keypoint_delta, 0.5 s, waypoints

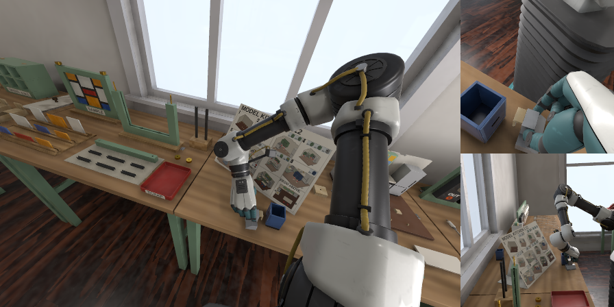R 137 451 283, 41 91 -2, -10 2 -100, 10, tips 15 30 124, 15 66 125, 7 44 72, -10 40 64, -22 39 58. Base. Head -45 30. Camera 503, 8 60 79, 99 -13 0

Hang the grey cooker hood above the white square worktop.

R484444537506498486496503510t501512497i502488497m500500494r500500494l501500496 B501501500 E504501
